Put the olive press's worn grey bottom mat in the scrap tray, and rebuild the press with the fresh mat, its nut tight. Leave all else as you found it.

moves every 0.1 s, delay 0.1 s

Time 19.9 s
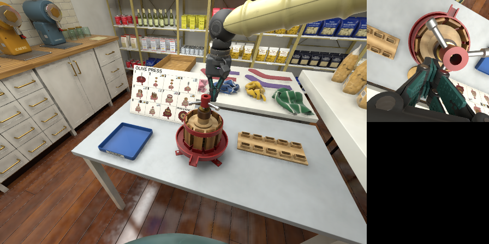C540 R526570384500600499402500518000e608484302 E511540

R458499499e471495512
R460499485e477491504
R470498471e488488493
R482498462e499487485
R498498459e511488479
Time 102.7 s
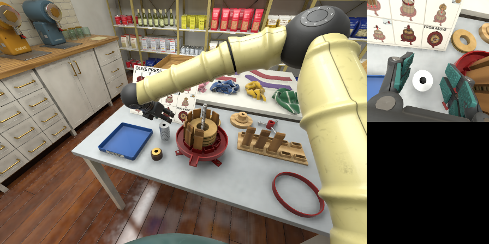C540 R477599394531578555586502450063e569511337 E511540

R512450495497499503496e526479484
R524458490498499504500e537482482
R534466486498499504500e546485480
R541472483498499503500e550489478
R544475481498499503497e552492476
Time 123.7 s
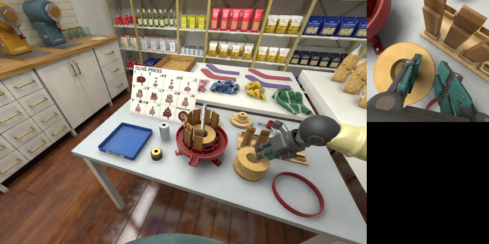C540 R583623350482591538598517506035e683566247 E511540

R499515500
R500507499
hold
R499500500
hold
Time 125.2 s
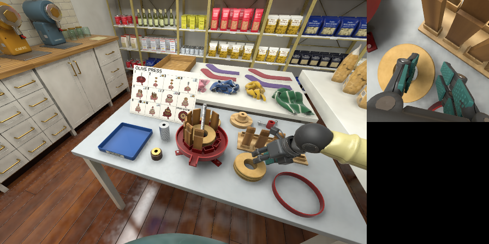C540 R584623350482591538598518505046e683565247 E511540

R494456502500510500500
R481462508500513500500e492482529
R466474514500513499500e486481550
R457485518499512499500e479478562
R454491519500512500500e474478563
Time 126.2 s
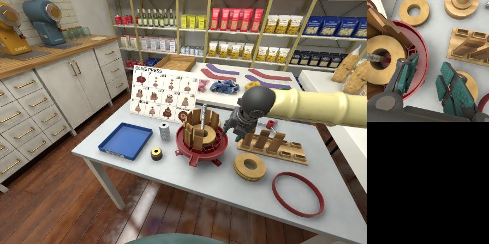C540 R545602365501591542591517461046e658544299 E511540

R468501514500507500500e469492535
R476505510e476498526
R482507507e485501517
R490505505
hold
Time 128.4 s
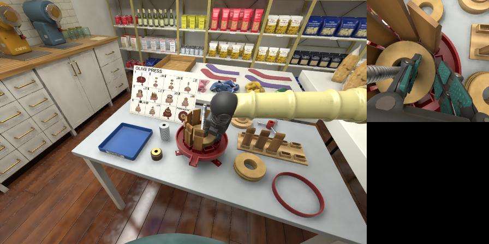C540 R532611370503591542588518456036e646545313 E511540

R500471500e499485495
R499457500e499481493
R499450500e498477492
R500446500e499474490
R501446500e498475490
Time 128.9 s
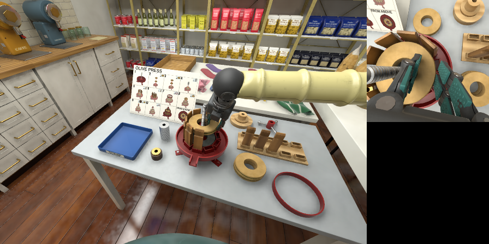C540 R532588370503591542588517456036e646534309 E511540

R502447499e499477489
R503447500e499478489
R503446499e498478489
R505450498500498500500e501482488
R518470492500495500500e515496480
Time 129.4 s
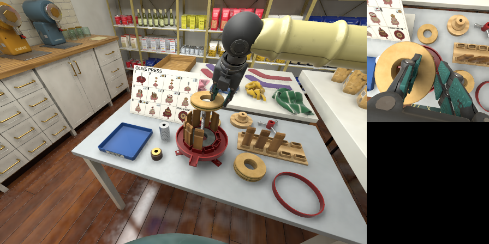C540 R534559369502591542589517457036e645522303 E511540

R533492487501493500500e531512470
R543509484501492500500e538523464
R544517482500492500500e539528461
R543520482499492500500e538530458
R544520481499493500500e535530455
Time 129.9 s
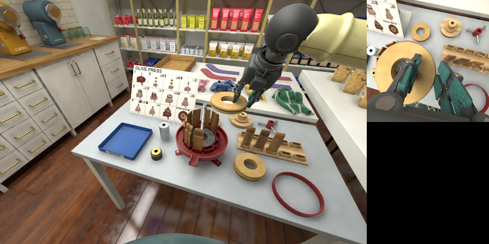C540 R556563360496590542594517472036e665533283 E511540

R545521481500493500500e533531452
R544521482500493500500e529531451
R540527483499492500500
R534533485499491500500
R523540489500492501500
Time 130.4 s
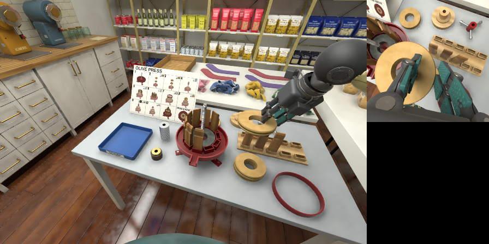C540 R579577351490591541598517487036e679550257 E511540

R514547493500492501500
R506551497500492500500e507525484
R501551499500492500500e504523492
R499551499500493500500
R498549498500493500500
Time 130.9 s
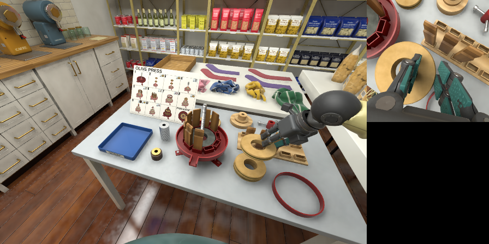C540 R583606350484591539599517501036e683563248 E511540

R499542499500495500500
R499533500500498501500
R499523500
R500516499
R500507499
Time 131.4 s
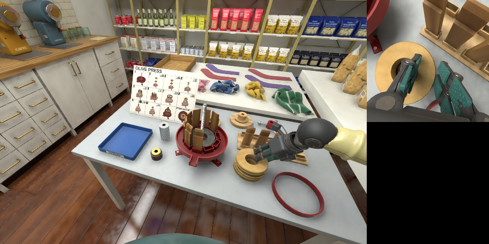C540 R583624350482591538598518506036e684568247 E511540

hold
R499500500
hold
R499500500500500499510
R500500500
hold
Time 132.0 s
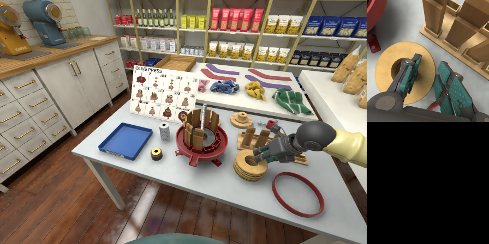C540 R583624349482590539598517506046e684568247 E511540

hold
hold
hold
R499486500e500499500
R499471500500500500497e500494499
R499458501e499488501
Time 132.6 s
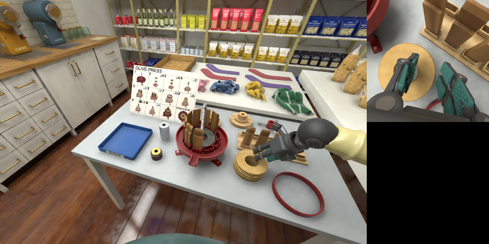C540 R583618349482590538598517506043e684566247 E511540

R499449501e499486502
R496447502e498483506
R493452503499501501500e496482511
R487464505497505503500e495485518
R482476507494511507497
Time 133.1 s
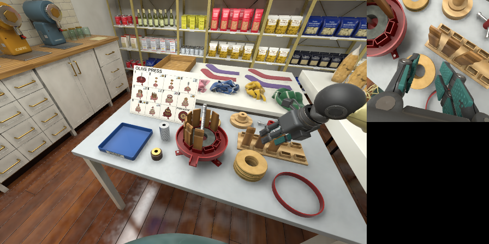C540 R580593350481591538598520502043e682558251 E511540

R479485508491517511500
R476491508489522514500
R472497509489525515500
R469500510489525515500e490495527
R467501511488525515500e491498527
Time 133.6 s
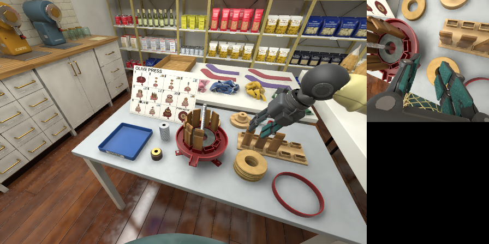C540 R566588355471591529582539458040e677553266 E511540

R467502511488524516497e491498524
R467502511489524516500e491498522
R467502511489525515500e491500522
R467502511489525515500e491501521
R468502511489524516500
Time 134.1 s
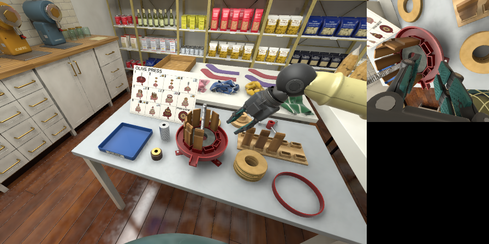C540 R548589361458587525539543418037e672552279 E511540

R468501510489525516500
R469502510489525516497
R472506510489524516500e492504515
R477511508489524515500e496509511
R484518505489525516500
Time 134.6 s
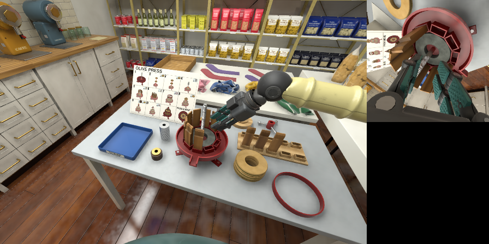C540 R532593367446579530485525405034e667553288 E511540

R490524503489525516497
R493526503489523515500
R492525504491520513500e501516502
R487520508495513508500e495512511
R483513511498504502496e490506519
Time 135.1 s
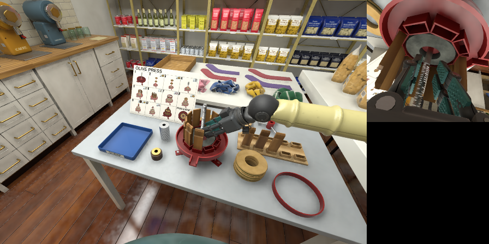C540 R526605370440571538446500416031e666559291 E511540

R480509513
R482506512
R489503506501500500500
hold
hold
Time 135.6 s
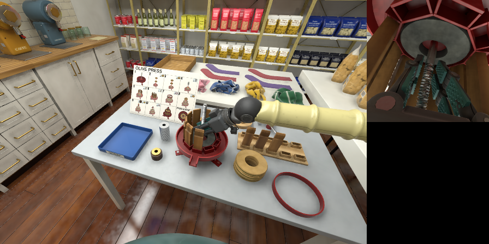C540 R519608374441571538446500416027e661560299 E511540

R500500500
hold
hold
R500506501500500500493
R500512501
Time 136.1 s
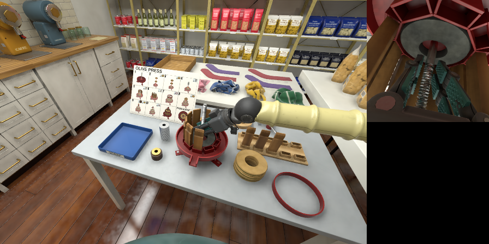C540 R519609375441571538446500416026e661560299 E511540

R499513501
R499510500
R500506499
R500502499500500500510e500506500
Re500504500
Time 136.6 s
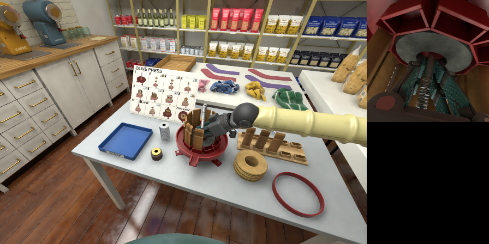C540 R519614375441571538446500416021e661563300 E511540

hold
hold
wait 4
R500498500
R500495500
R500491500
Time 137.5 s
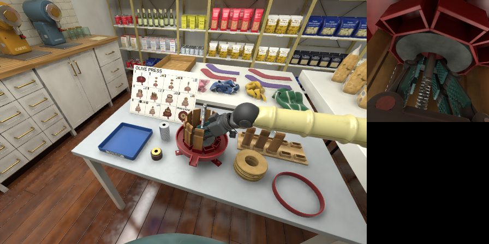C540 R519613375440571538446500416029e661562299 E511540

R500488500
R500486500
R499486500
R499490500
R500494500
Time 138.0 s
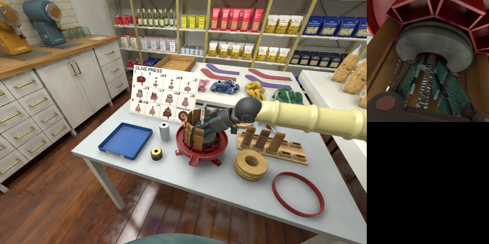C540 R519607375441571538446500416029e661559299 E511540

R500497500
hold
hold
R500500499500501500500
R501500499
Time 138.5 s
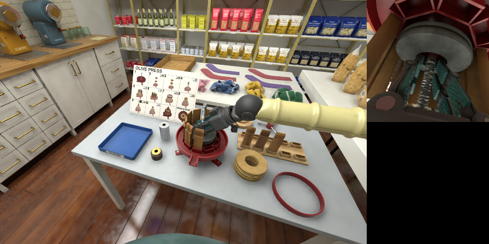C540 R519606375441571539446500416029e661558299 E511540

R502499499500501500500
R502499498500502500500
R503499497500502500500e502503497
R503499498500502500500
R503500498
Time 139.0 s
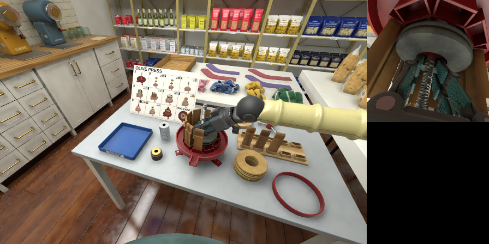C540 R521606374442571540443500418029e662559298 E511540

R502500498500501500500
R501501498
R501502498500501499500
R500503499
R499503500
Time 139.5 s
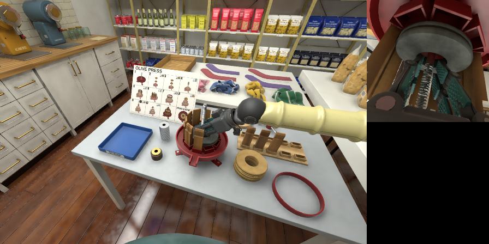C540 R521607373443571541442500419029e663559296 E511540

R499503501499500499500
R498503501498500498500
R498503501498500497500
R498502501498500497500
R498502501
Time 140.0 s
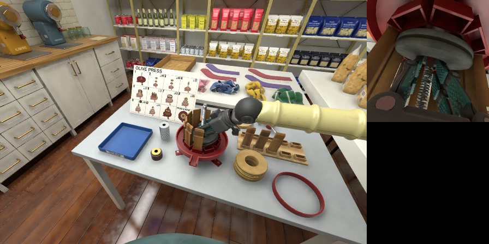C540 R521609374446574539442500419029e661558299 E511540

R498502501499500498500
hold
hold
R500500500500500500492
hold
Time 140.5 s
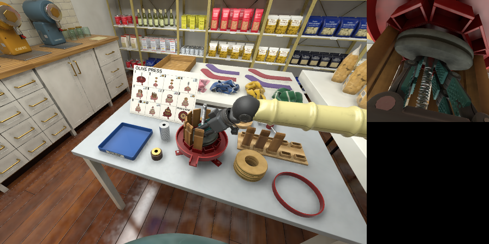C540 R520609374447576539442500419028e660557300 E511540

hold
hold
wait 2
R500498500
R500495499500500500504
R502489498499500499500
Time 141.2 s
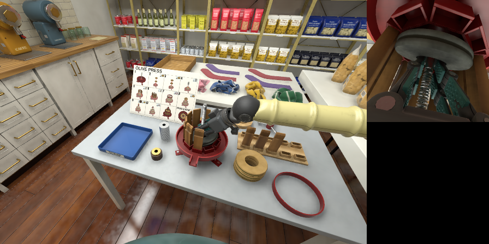C540 R521609374447576539442500419022e660556300 E511540

R505484496497500497500e501491497
R515484489494500492500e501484494
R523487484492499487503e500478493
R521484487496491484500e498477496
R515480493501482483504e495479500
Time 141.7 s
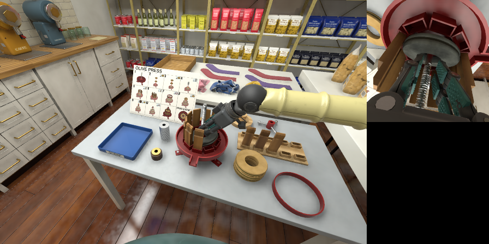C540 R528601369458585531444502417029e660547297 E511540

R511476497504477483500e493479502
R509474498506475483503e491478503
R509473499506474483500e491480504
R509475500506474483504e491482504
R508480500507473483500e490482504
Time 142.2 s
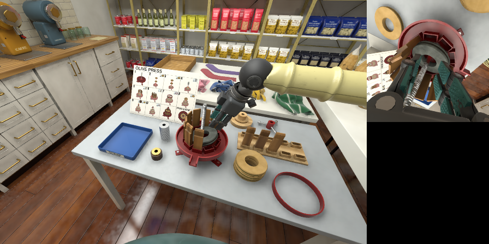C540 R534588367474593524489522403039e656537298 E511540

R507487500507473483504e490485505
R505494500506474483500e491488506
R504502500506474483503e491492507
R503511500507474483500e492495507
R502518500507474483504e493498508
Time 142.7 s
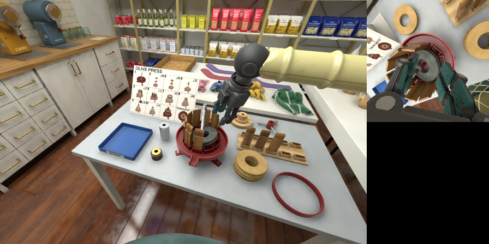C540 R538584367492596528545529415048e652532301 E511540

R501523500507474484500e493501508
R499526500506475484503e494502509
R497526501506477485500e490503512
R494525503505480487500e490503513
R490522505503489493500e490505514
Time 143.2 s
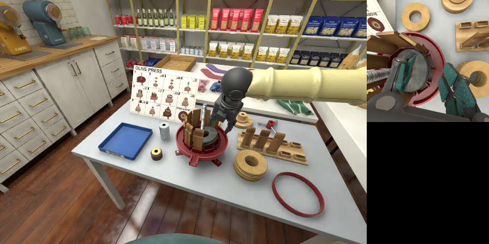C540 R537598368505592539585517450055e647533307 E511540

R488518505501497498500e489507515
R492509504e495503508
R497502501
hold
hold
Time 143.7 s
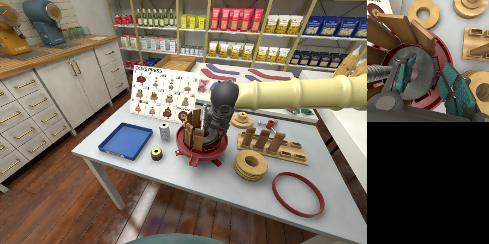C540 R534604369506591541588514455055e644534311 E511540

R500506499
R500511498
R500512499
R500511500
R500506500
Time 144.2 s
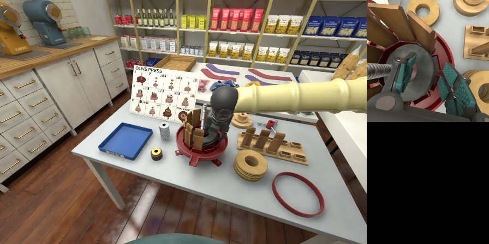C540 R534608369506591541588514455055e644536311 E511540

hold
hold
R499500500500500500460
R499500500500500500460
R500500500500500500460
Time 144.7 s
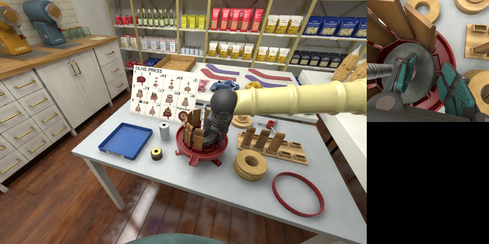C540 R534609369506591541588514455040e644536312 E511540

R500500500500500500490
R500500500500500500490
R500500500500500500490
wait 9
Re501505501
hold
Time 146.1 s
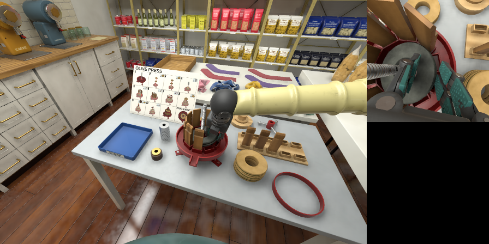C540 R534609369506591541588514455040e645537312 E511540

hold
R497490502
R495479504
R495465503e496482496
R498455501e498481492
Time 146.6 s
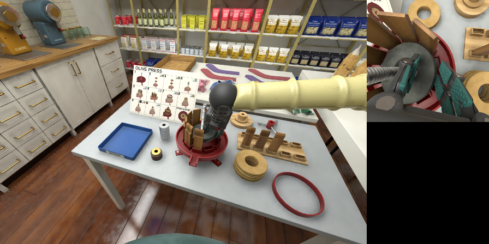C540 R533601370506591540588514455040e643532311 E511540

R500448501e499477489
R500447500e499476488
R499446501e497477489
R499447501e496477489
R498447501e494478491
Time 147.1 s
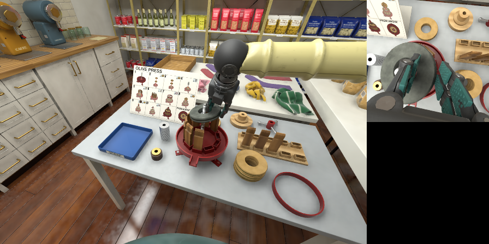C540 R532572370506591540588514455040e642519305 E511540

R493452501501500500500e491479495
R476476503501500501500e480485510
R458502507502500502500e470491523
R450518508502500502500e464497530
R450521507502500502500e464500530
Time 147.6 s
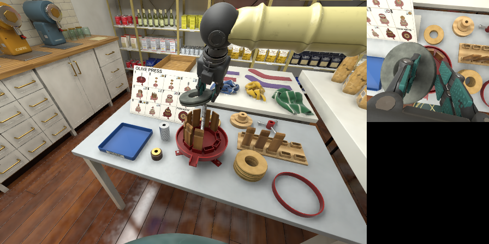C540 R517563372505591542588516455040e630512312 E511540

R451522506502500503500e463502529
R452523506502500503500e463504527
R451523506502500503500e462505527
R451522507502499503500e461505525
R451523506502499503500e459507524
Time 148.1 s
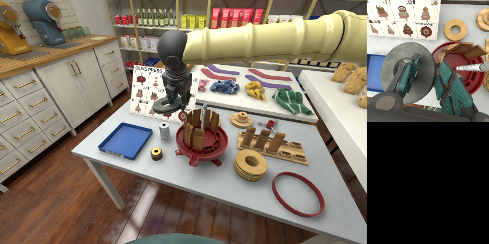C540 R490575376501590544587521456040e607514327 E511540

R451523506502500503500e459509523
R452522506502500503500e458509521
R451522506e457511520
R451523506502500503500e457512518
R451523507502500503500e457514517
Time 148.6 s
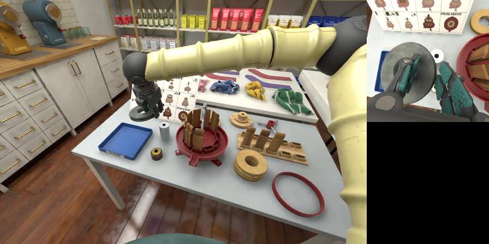C540 R463588380498588547586525456040e583519339 E511540

R452522506502499503500e457514515
R452523506502499503500e457514512
R455527506502500503500e459517511
R461533505502500503500e464521511
R475540503502499503500e478523510
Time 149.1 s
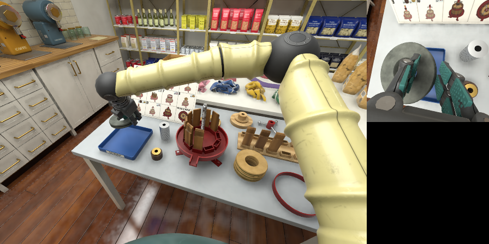C540 R438603383495587549585530457040e559528345 E511540

R490546501502500503500e491525509
R498540499502500503500e497522507
R500530499e499516505
R501515499
hold
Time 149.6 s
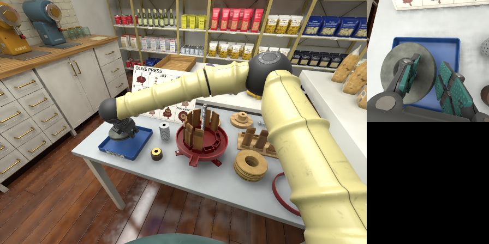C540 R435621383492586551584533458040e556537349 E511540

hold
hold
R501509501
R503519502e501511503
R503523501e501515504
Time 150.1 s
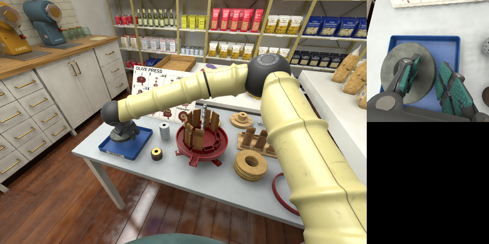C540 R436625384492586551584533458040e556540349 E511540

R502521500
R500516499
R499511499
R500506499
hold
